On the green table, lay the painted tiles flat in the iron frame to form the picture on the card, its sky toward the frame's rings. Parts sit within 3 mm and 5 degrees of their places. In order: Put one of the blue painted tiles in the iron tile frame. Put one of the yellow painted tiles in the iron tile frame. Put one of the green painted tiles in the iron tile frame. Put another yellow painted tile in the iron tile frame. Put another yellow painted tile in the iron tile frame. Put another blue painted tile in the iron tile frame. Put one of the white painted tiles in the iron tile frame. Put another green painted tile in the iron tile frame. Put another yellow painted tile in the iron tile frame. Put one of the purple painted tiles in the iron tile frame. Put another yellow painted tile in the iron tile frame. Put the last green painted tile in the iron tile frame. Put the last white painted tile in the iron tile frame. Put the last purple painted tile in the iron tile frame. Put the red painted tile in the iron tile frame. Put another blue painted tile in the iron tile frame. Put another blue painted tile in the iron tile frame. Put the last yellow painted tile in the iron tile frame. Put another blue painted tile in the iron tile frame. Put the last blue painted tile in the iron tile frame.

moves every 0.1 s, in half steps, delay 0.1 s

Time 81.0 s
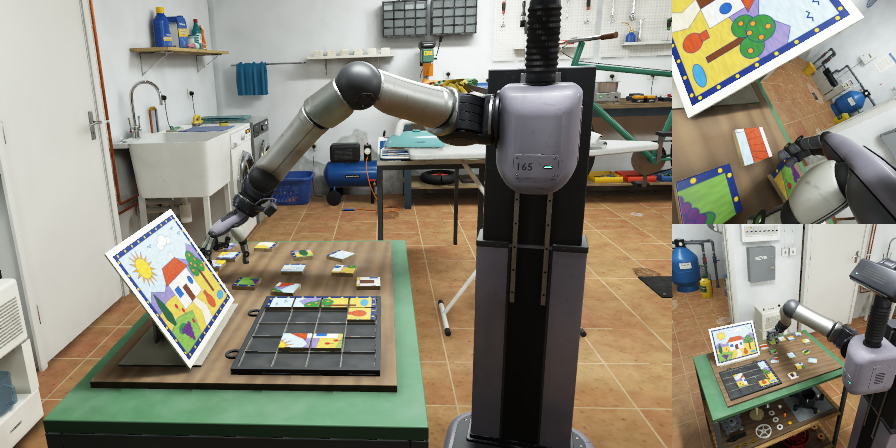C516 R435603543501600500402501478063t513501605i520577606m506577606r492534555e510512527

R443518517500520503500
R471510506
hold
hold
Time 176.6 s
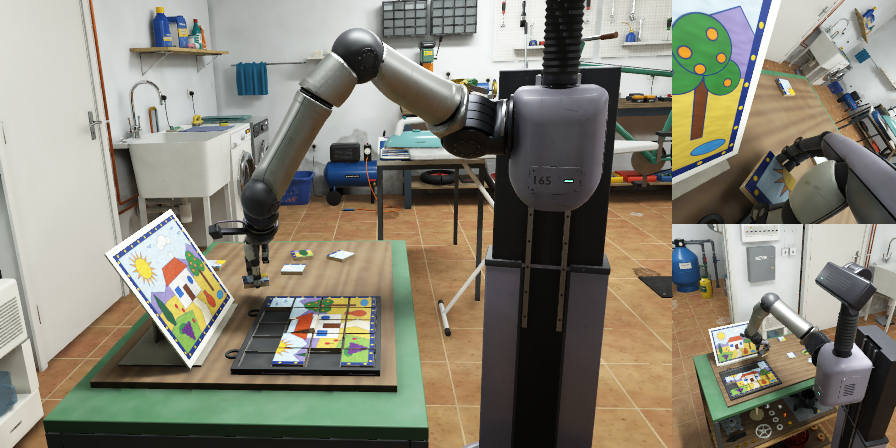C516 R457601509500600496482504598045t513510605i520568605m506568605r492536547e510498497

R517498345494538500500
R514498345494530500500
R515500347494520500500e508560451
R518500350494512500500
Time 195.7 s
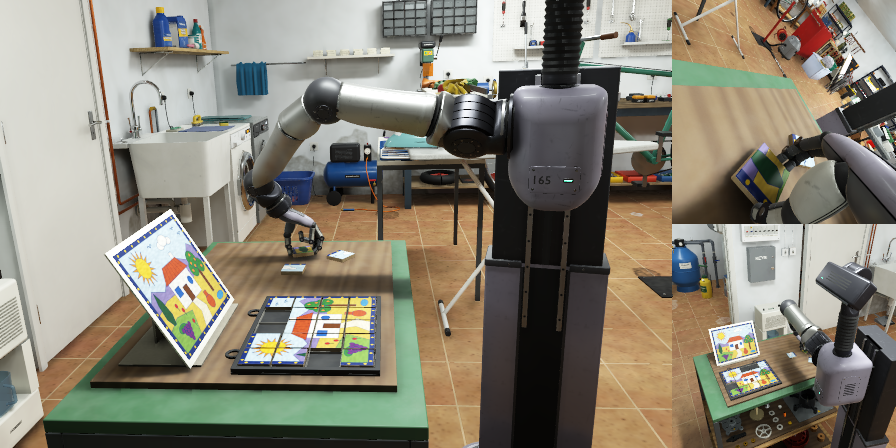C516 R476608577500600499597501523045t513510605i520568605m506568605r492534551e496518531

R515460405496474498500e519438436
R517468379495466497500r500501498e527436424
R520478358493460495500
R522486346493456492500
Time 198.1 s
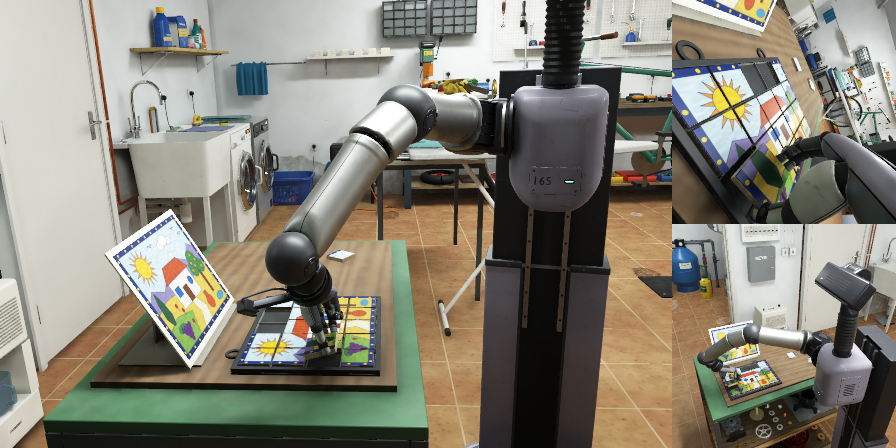C516 R493604449524597502508496600045t513510605i520568606m506568605r492536547e526520468

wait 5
R503498503
hold
hold
R501496502
hold
R501498502
R503510500
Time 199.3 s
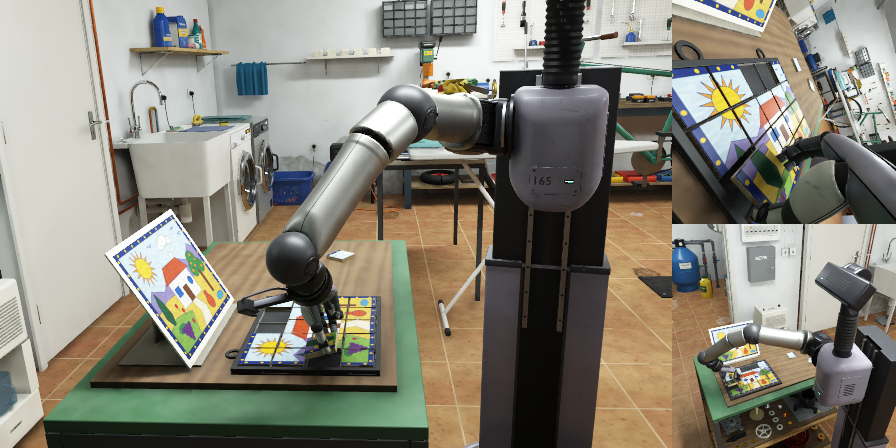C516 R493604449524597502508495600045t513510605i520568606m506568605r492536547e526520468

R503520497500502503500
R503522497
R503518497
R503510500
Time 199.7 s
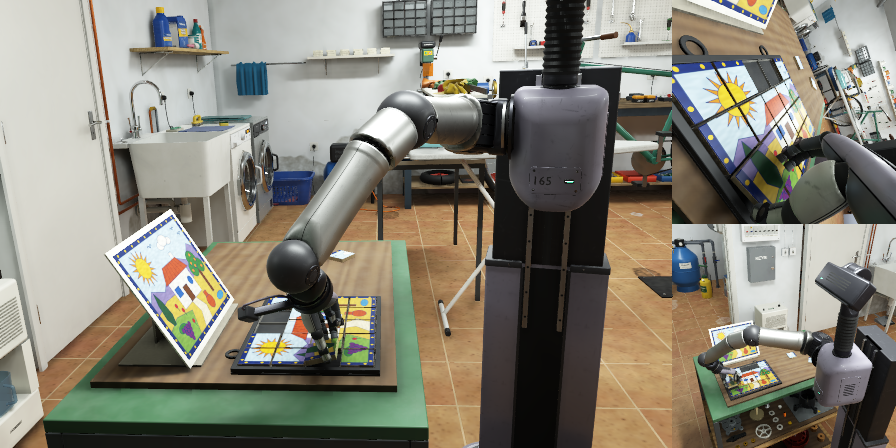C516 R493607449524597502509495600045t513510605i520568606m506568605r492536547e526523467

hold
hold
hold
Rt501509499i499496500m499495499
Rt500503500i500499500m500498500
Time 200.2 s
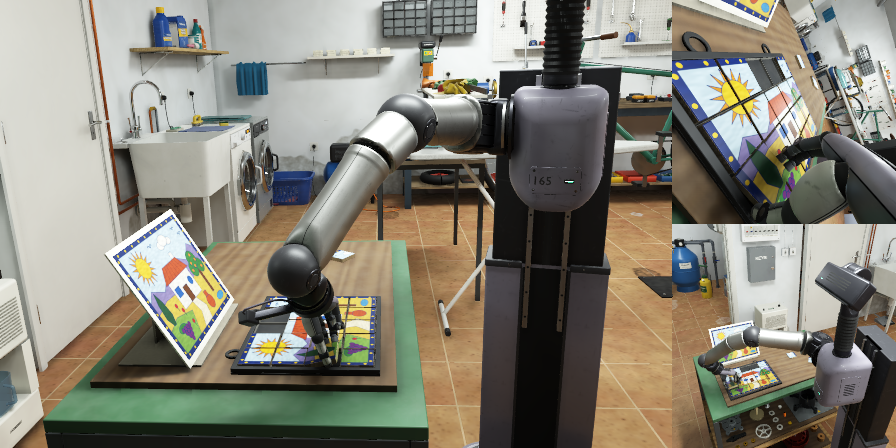C516 R493608449523597502509496600045t513510605i520568606m506568605r492536547e526524467

Rt500499500i500501500m500501500
Rt500498500i500502500m500502500
Rt500497500i500504500m500504500
Rt500496500i500505500m500504500
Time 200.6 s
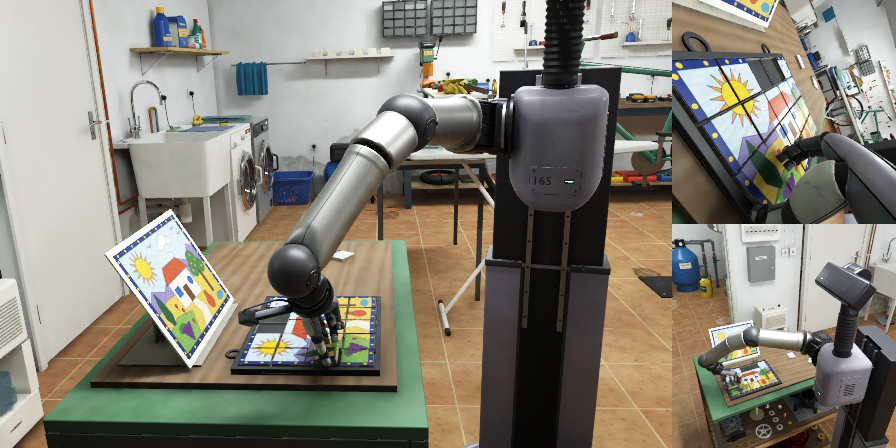C516 R493608449523597502509496600049t513508605i520570606m506570605r492536547e526524467

Rt500493500i500507500m500507500r500499504
Rt500495500r500498505
Rr500498506
Rr500499504
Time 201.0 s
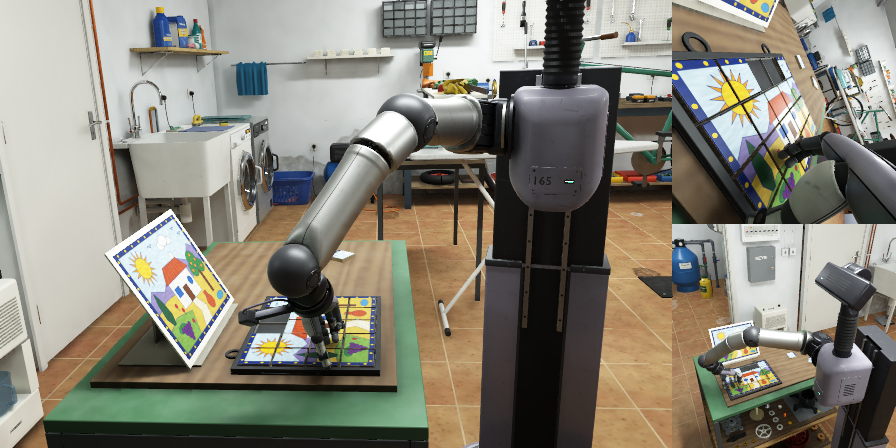C516 R493608449523597502509496600062t513502605i520577606m506577605r492534551e526524467

Rr500500503
Rr500500502
R501494502
R501482502
R502468506
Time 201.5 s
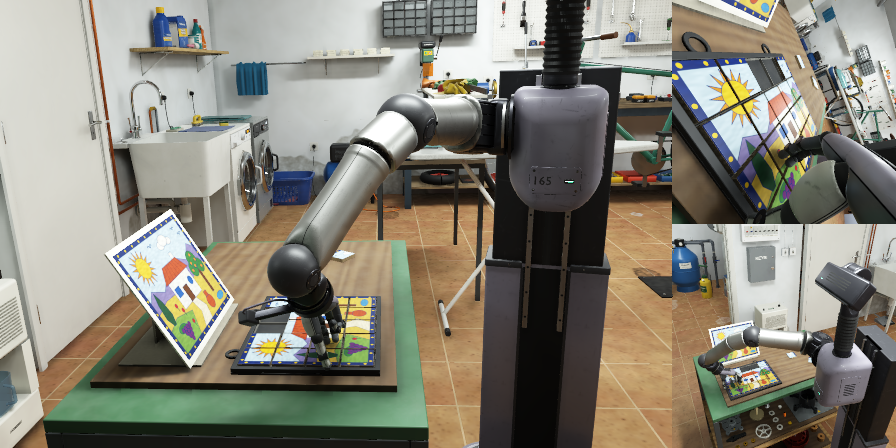C516 R493608449523597502509496600063t513502605i520577606m506577605r492534555e526524467

R503462521501502502500
R505464546500506503500
R507474578501510504500e500424524
R509486608500514506500e492420533
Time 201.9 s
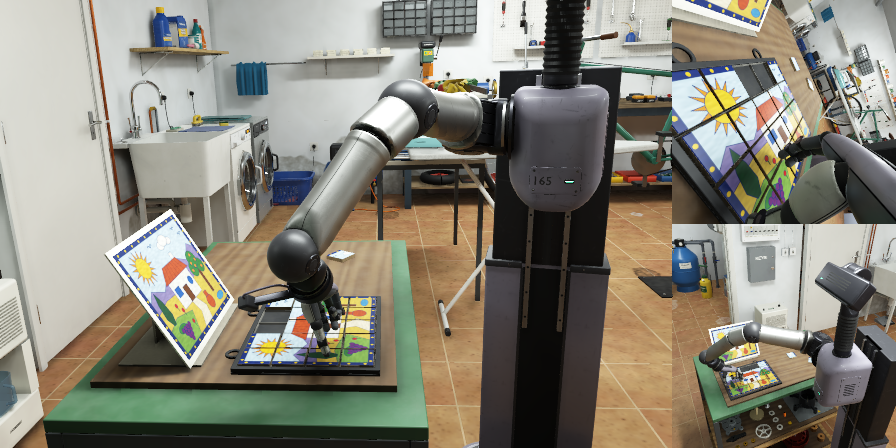C516 R493603452523597502510495599063t513502605i520577606m506577605r492534555e527517468

R510494634501518507500
R511496650499520508500
R511496657499522508500
R513496661501522507500
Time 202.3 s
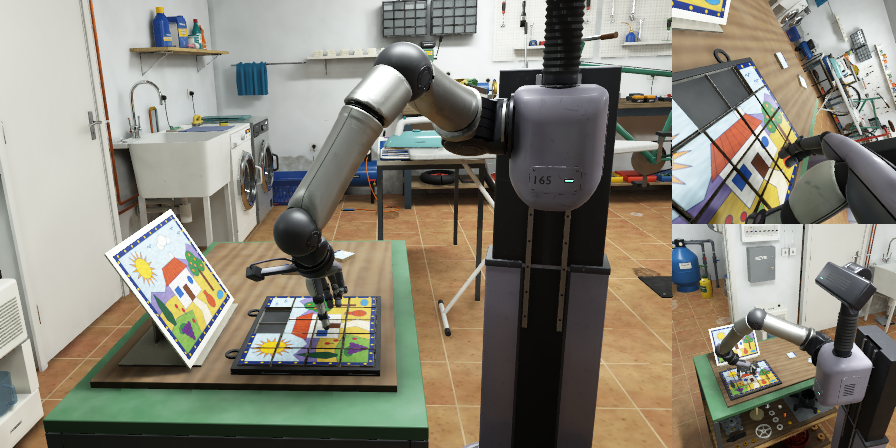C516 R494602472519598500520496598063t513502605i520577606m506577605r492534555e526503474

R513498661502522509500e479458550
R511498662502522509500e475464554
R513498661502520509500e472474553
R513498661502520509500e471482552
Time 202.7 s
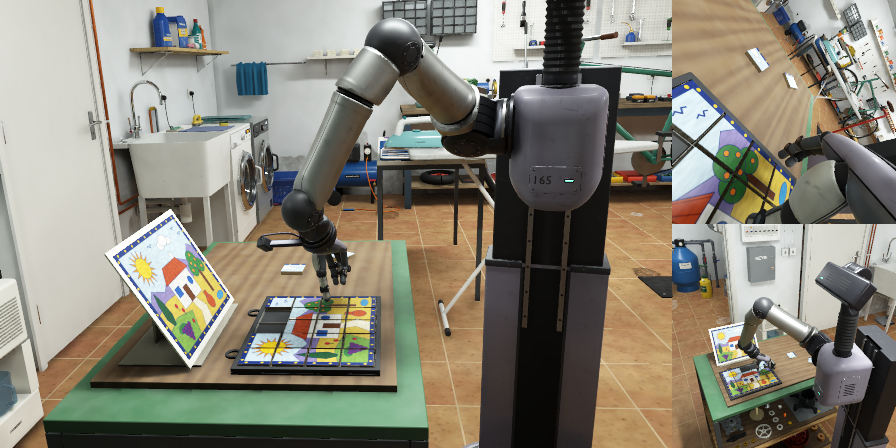C516 R495601500514599497532498595063t513502605i520577606m506577605r492534555e523495483

R513498661504522507500e466490553
R511498660504522507500e462496557
R511498660505522509500e457502561
R511498660505520509500
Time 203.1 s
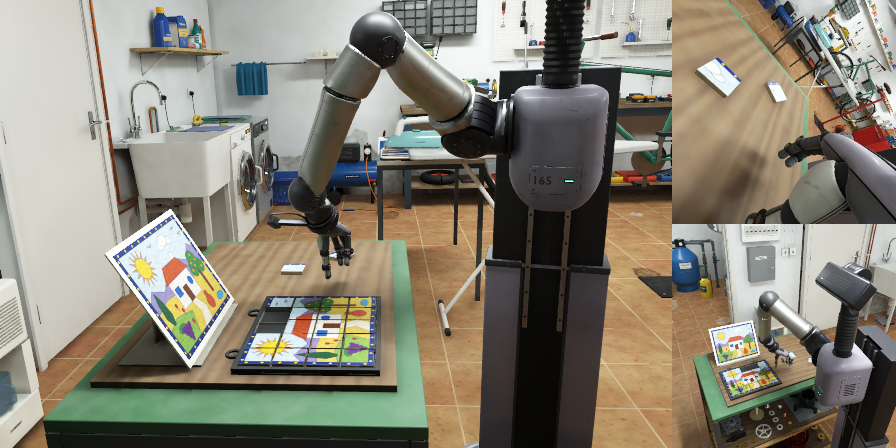C516 R497601527509600497544499590063t513502605i520577606m506577605r492534555e517492493

R511500660505522509500
R511504657504520507500
R509512645504520507500
R509518630504516507500e459532581
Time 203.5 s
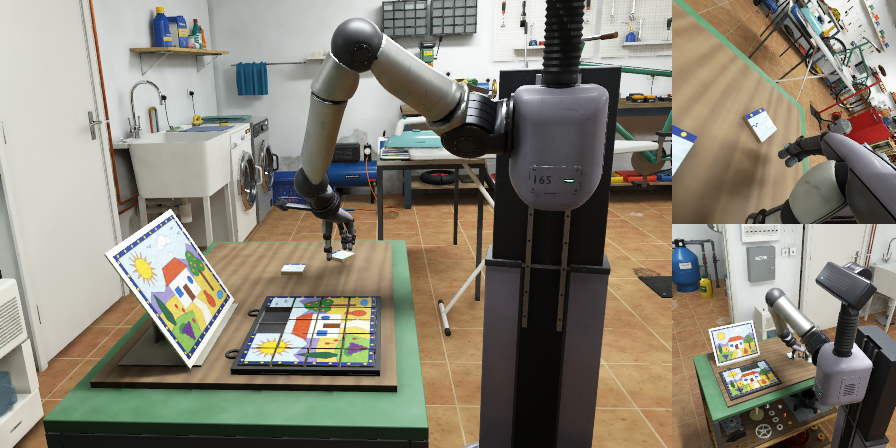C516 R498602555504600498556500583063t513502605i520577606m506577605r492534555e509494505

R507524603505514506500
R507524576504510505500
R504518544
hold
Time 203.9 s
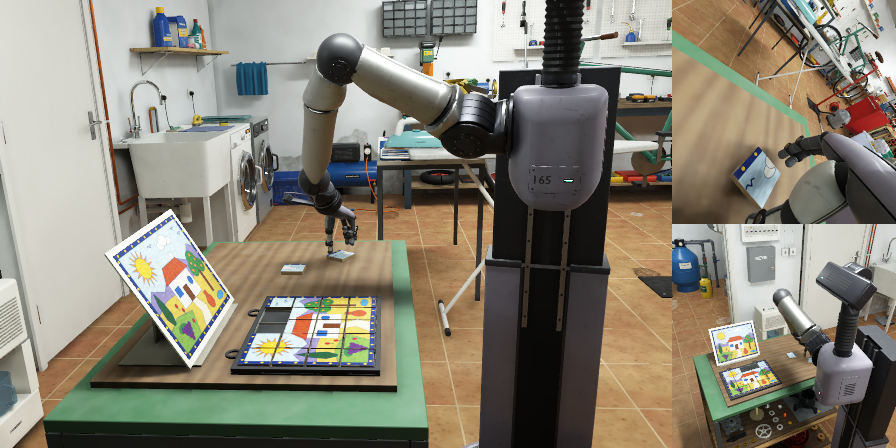C516 R499606574501600499563500578063t513502605i520577606m506577605r492534555e503499517

hold
hold
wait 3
R500498497
hold
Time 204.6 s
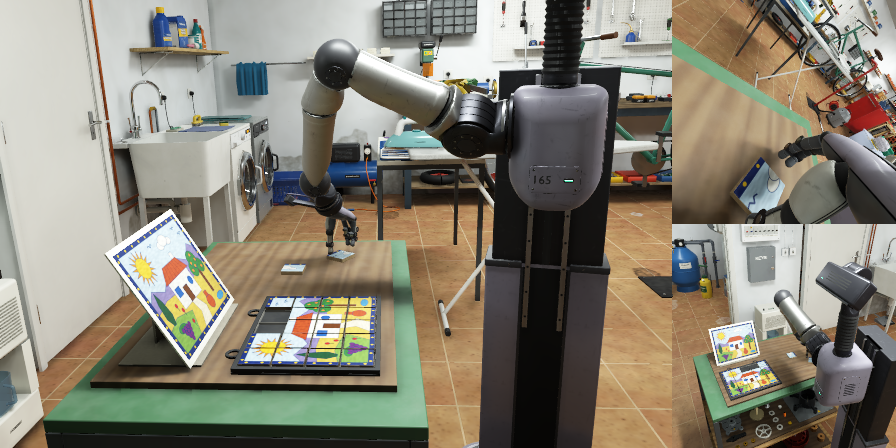C516 R500607577500600500563500577063t513502605i520577606m506577605r492534555e502501519

R500498497
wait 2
R503512497
R505524496
R503528497
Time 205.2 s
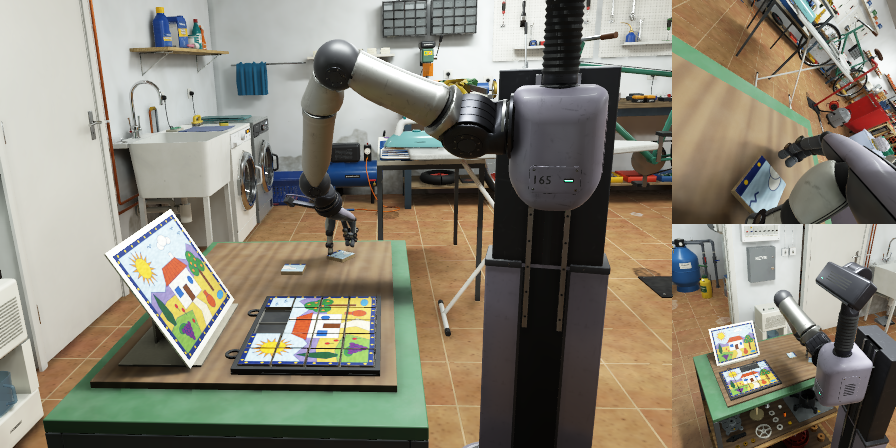C516 R500608576500600500563500577063t513502605i520577606m506577605r492534555e502501519

R502522499
R502514499
hold
hold
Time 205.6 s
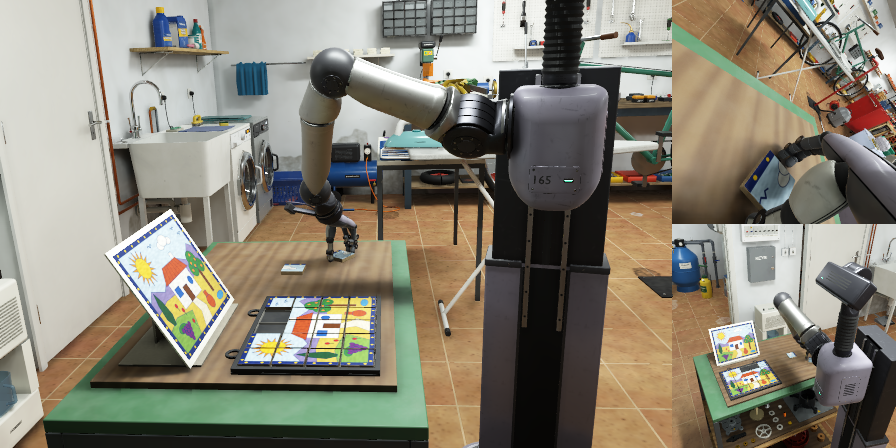C516 R500612576500600500563500577063t513502605i520577606m506577605r492534555e500505519

hold
Rt500503500i500497500m500496500
Rt500510500i500490500m500488500
Rt500510500i500490500
Rt500499500i500501500m499500500
Rt500503500i500501500m500500499
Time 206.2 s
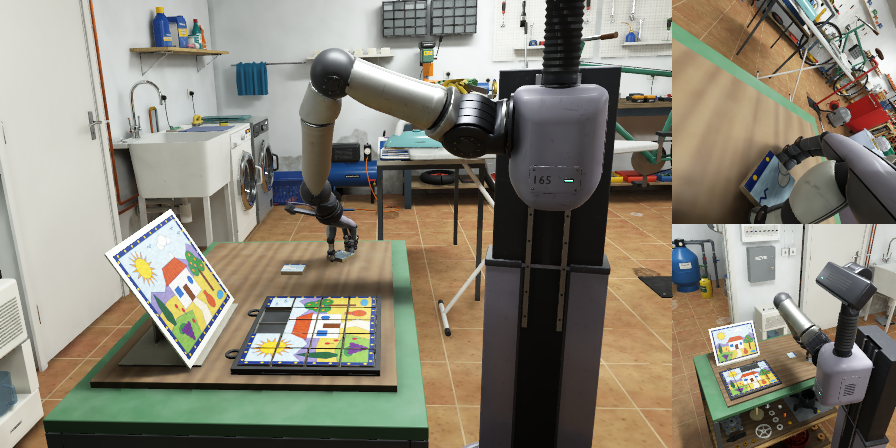C516 R500612576500600500563500577049t513508605i520570606m506570606r492534555e500505519

Rt500508499i499499499m500498499r500500498
R502498499t500512499i499494499m500495499
Rr500500497
R502496499t501511499i500493500m500492499
R502486499r500500498
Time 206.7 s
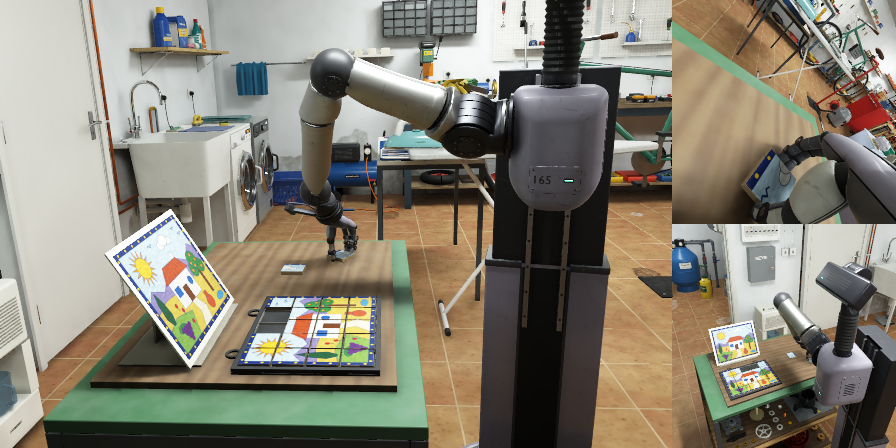C516 R500612576500600500563500577046t513511605i520570605m505570605r492534553e500505519

R502474496r500500498
R494464481498498501500r500500498
R487456461498494501500
R479458433498488501500r500500498e530458455
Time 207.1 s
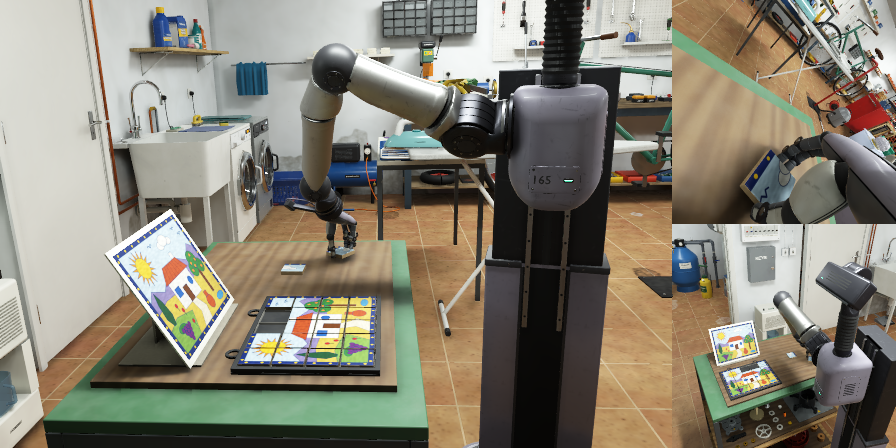C516 R499609575500600500563500577045t513511605i520569605m506569605r492534551e501502518

R473464407497484503500e535460446
R466474387497480503500e538466438
R461482375495478504500t500512498r500501499e539474435
R457490368495476504500e536482437
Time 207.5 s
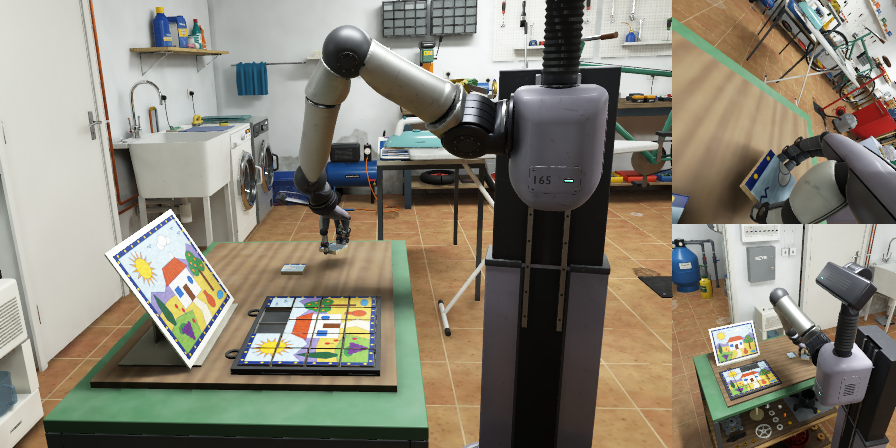C516 R495603561498600498556503582045t513510605i520569605m506569605r492534549e507495509

R457494365494476502500
R456496364494476502500r500501499
R456498364494476502500
R457498362494474502500
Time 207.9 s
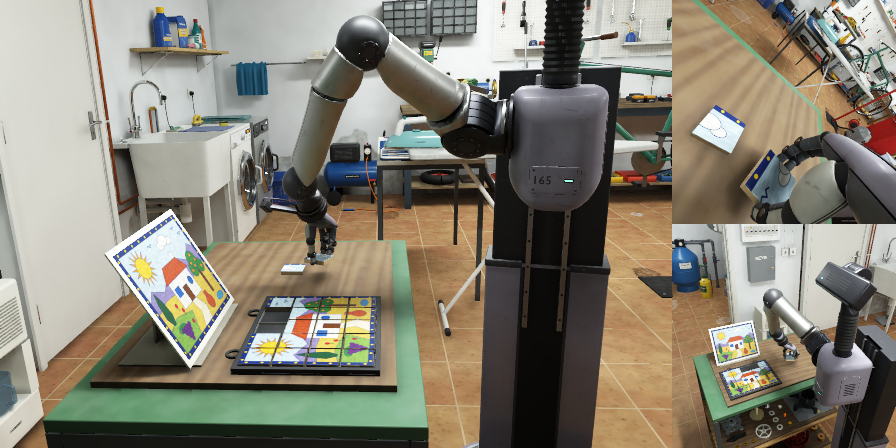C516 R487601539497600495544506590045t513511604i520569605m506569605r492535548e513493498

R459498364494474502500e521508460
R457498362493476501500
R456498364491476502500
R454498365491476502500
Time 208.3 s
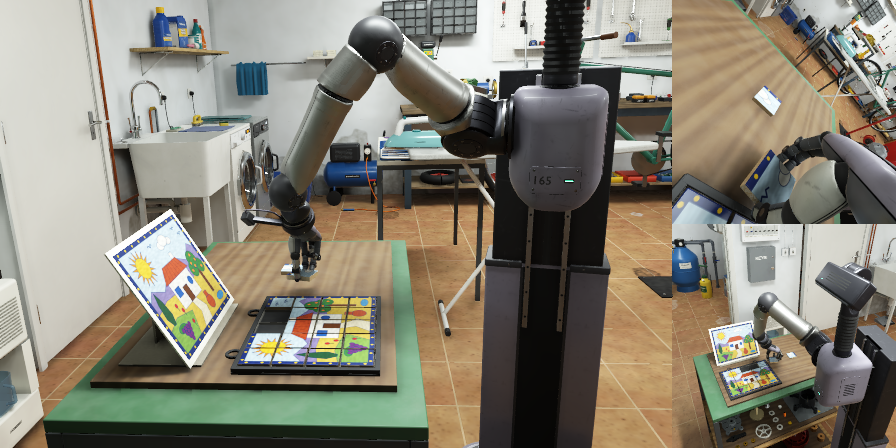C516 R479601515497600492530509595045t513511604i520569605m506569605r492536547e517494490

R457500368493476501500
R461506375493478501500
R465512390494480502500e493540474
R472520413496484501500
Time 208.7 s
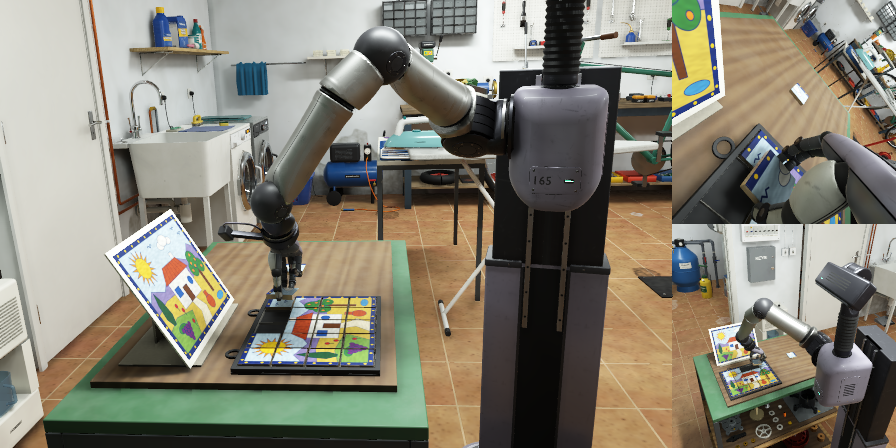C516 R471602492498599488517513598045t513511604i520569605m506569605r492536547e519499484

R480522438496488501500
R490516464
hold
hold
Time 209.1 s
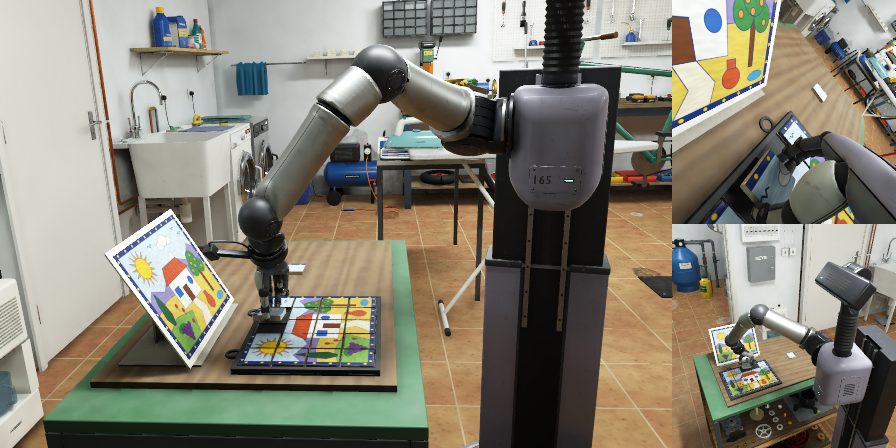C516 R467605480499599486509515599045t513511604i520569605m506569605r492536547e517506481

R503498500
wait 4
R503498503
hold
hold
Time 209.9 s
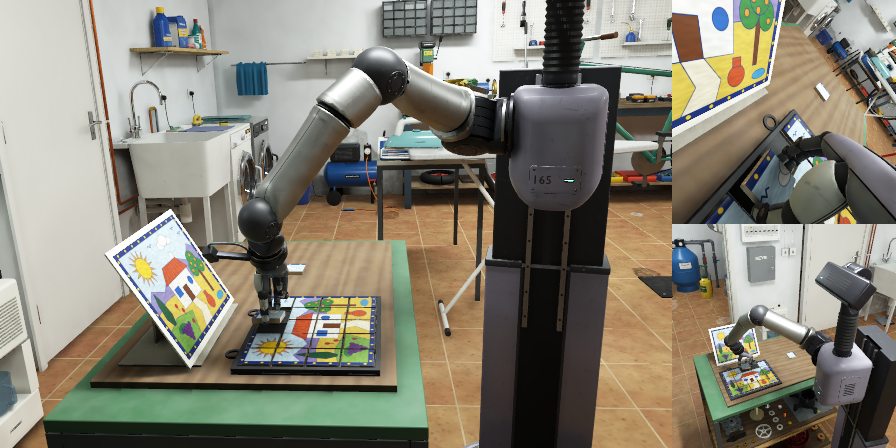C516 R467606479499599485509515598045t513511604i520569605m506569605r492536547e517506480

hold
R504506499503498497500
R505516496505498496500
R503520497
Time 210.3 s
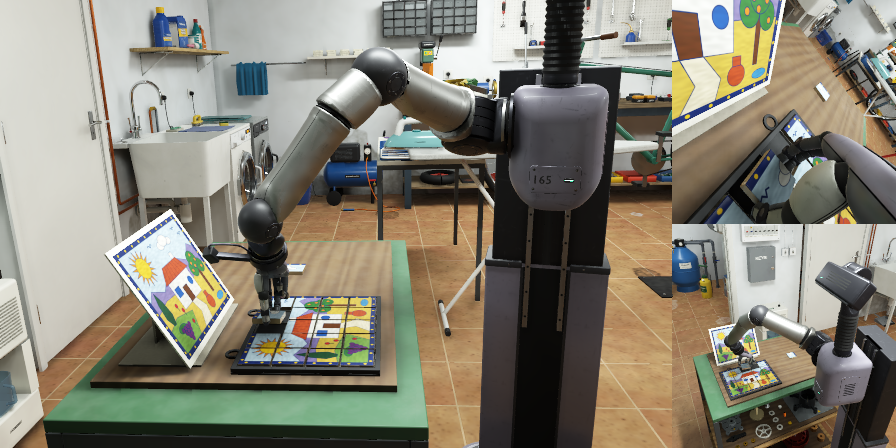C516 R467606479499599486508514599045t513511604i520569605m506569605r492536547e517506480

R502516499
R503510500
hold
hold
